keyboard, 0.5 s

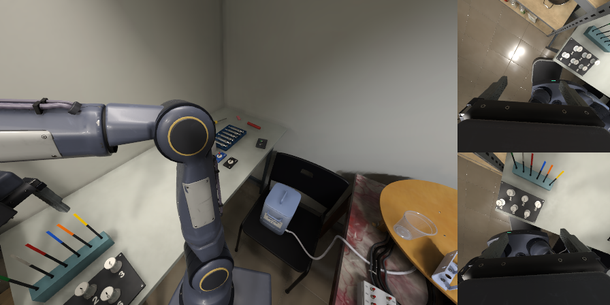R -350 297 108, 2 100 1, 15 -1 99, 110. L -438 242 -253, 0 100 0, 17 0 99, 110. Base. Head -80 41. Camera 1488, 0 66 75, 100 0 0

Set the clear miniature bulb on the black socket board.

R> d71 f25 w91 i1 q4 l5 x26 L> w1
